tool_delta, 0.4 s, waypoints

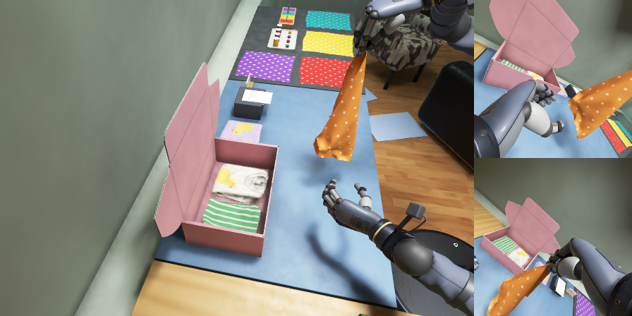R 294 336 649, -26 97 1, -97 -26 2, 0, tips 15 47 124, 22 56 127, 2 48 125, -13 47 122, -27 49 110. L 278 612 465, 14 24 96, 99 0 -14, 44, tips 15 -17 124, 21 -76 125, 4 -76 125, -12 -77 122, -27 -79 109. Base. Camera 1588, 0 73 68, 100 1 0

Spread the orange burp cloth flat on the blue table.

R500500500t505539477i496473487m504490494l500501500 L500500500500500500501t500501500i500499500m500500500r500500500l499501500 B500500500
